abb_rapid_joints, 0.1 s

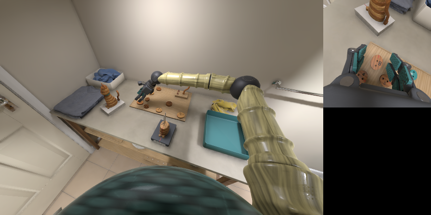R joints 90 19 81 89 108 44 -27, 771 228 92, 1 64 -77, 100 -2 -1, 65. Torso joints 605. Base. Head 4 46. Camera 130 6 653, 69 5 -73, 7 -100 0
MoveAbsJ [90.0,18.7,80.8,89.1,107.6,43.6,-26.9], vmax, fine, tool0;
g_MoveTo 64.6;
Set_torso [604.6];
Set_base [0.0,0.0,0.0];
Set_head [4.0,46.5];

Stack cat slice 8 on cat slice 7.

MoveAbsJ [90.8,17.0,78.8,88.1,104.4,40.5,-20.7], vmax, fine, tool0;
